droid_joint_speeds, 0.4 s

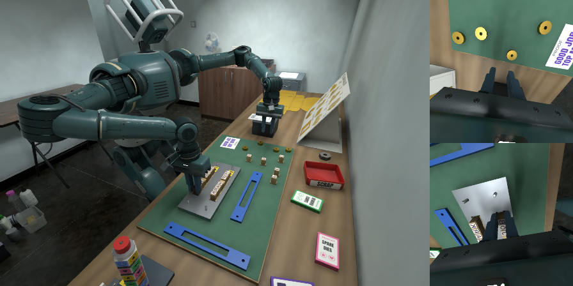R joints 105 66 -118 117 -94 72 141, 406 -299 53, 7 0 -100, -100 1 -7, 16. L joints 101 28 -112 81 -77 75 -40, 531 149 78, 0 0 -100, -100 0 0, 26. Torso joints 338. Base. Camera 686 -713 511, -38 77 -51, 90 43 -2

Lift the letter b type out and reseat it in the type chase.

[-0.04, -0.10, 0.02, -0.16, 0.17, 0.06, -0.10, 1.00, 0.00, 0.00, 0.00, 0.00, 0.00, 0.00, 0.00, 0.77, 0.000, 0.000, 0.000, 0.000]
